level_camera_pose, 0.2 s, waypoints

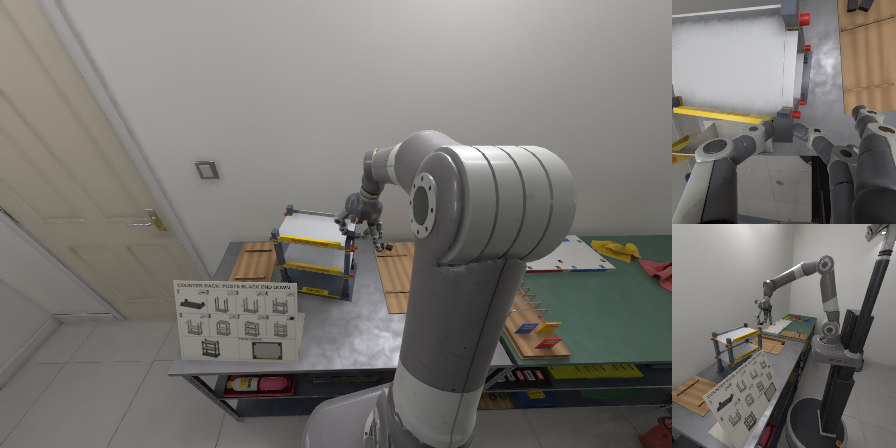R 57 523 588, -21 96 17, 95 24 -18, 21, tips 0 -25 176, 30 97 176, 0 20 177, -30 102 174. Base. Camera 905, 0 64 77, 100 0 0
R514631397479596517595524482021t500500500i500500500m500500500r500500500 B500500500

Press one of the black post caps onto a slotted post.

R514634399478596517595525482007t500511496m500483494r500506495
